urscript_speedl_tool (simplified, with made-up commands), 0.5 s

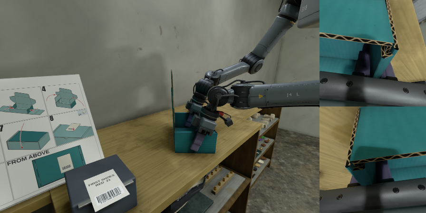R 144 323 795, -35 94 6, -6 4 -100, 16. L 129 317 553, -36 93 -2, -6 -4 -100, 15. Base. Camera 349, 0 28 96, 100 1 0

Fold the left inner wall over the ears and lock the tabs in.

right: speedl(in_tool([0.000, -0.001, 0.000, 0.01, -0.01, 0.00]), a=5)
right: rq_move(184)
left: speedl(in_tool([0.010, -0.001, 0.031, 0.00, 0.01, 0.00]), a=5)
left: rq_move(186)
set_base([0.000, 0.000, 0.000])
